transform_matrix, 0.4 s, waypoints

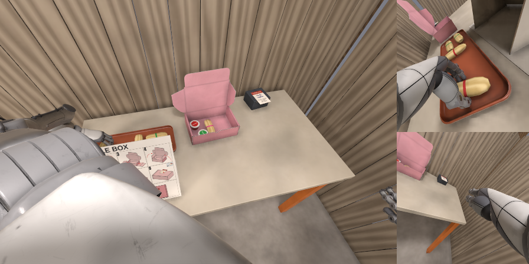R 497 -298 1041, 30 17 -94, 82 47 34, 36, tips 31 105 101, 29 152 109, 5 162 115, -19 157 105. L 180 756 800, 0 0 -100, -82 57 0, 51, tips 13 -17 134, 25 -84 136, 7 -84 136, -11 -85 132. Base. Head 39 52. Camera 110 50 1583, 48 39 -79, 63 -78 0
right matrix: -0.497 0.815 0.297 0.497 0.868 0.467 0.171 -0.298 0.001 0.342 -0.940 1.041; gripper: 0.036; thumb: 0.031 0.105 0.101; index: 0.029 0.152 0.109; middle: 0.005 0.162 0.115; ring: -0.019 0.157 0.105
left matrix: -0.566 -0.825 -0.004 0.180 -0.825 0.566 -0.003 0.756 0.005 0.002 -1.000 0.800; gripper: 0.051; thumb: 0.013 -0.017 0.134; index: 0.025 -0.084 0.136; middle: 0.007 -0.084 0.136; ring: -0.011 -0.085 0.132
base: 0.000 0.000 0.000
head: 0.684 0.904

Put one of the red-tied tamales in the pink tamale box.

right matrix: -0.497 0.815 0.297 0.497 0.868 0.467 0.172 -0.298 0.001 0.343 -0.939 1.041; thumb: 0.030 0.105 0.100; index: 0.029 0.155 0.105; middle: 0.005 0.166 0.110; ring: -0.019 0.156 0.106
left matrix: -0.566 -0.825 -0.006 0.180 -0.825 0.566 -0.003 0.756 0.006 0.003 -1.000 0.800; gripper: 0.027; thumb: 0.014 -0.025 0.133; index: 0.025 -0.078 0.135; middle: 0.007 -0.078 0.135; ring: -0.011 -0.078 0.131
